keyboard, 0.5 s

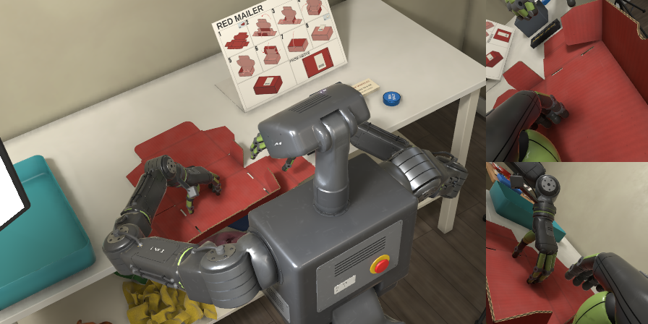R -39 1280 1320, -50 87 5, -86 -50 10, 80, tips 15 -1 125, 21 95 125, 4 94 126, -12 95 122, -28 96 107. L -231 1374 1274, -1 100 2, -72 1 -69, 80, tips 15 1 124, 21 -94 125, 4 -94 125, -12 -95 122, -28 -95 106. Base. Camera 1391, -6 69 72, 100 9 0

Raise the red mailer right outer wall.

R> d87 f49 w12 i1 e26 j3 x1 L> d1 r1 s1 x15
